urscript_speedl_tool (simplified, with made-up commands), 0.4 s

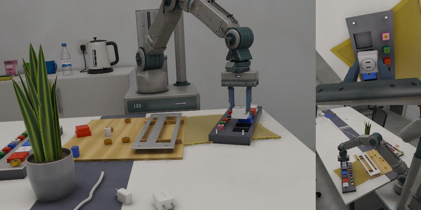R 254 264 1058, 0 100 0, -90 0 44, 41. Base. Camera 355, -2 22 98, 100 7 0

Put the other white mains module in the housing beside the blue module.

speedl(in_tool([-0.009, -0.013, 0.004, -0.01, 0.00, -0.10]), a=5)
rq_move(183)
set_base([0.000, 0.000, 0.000])
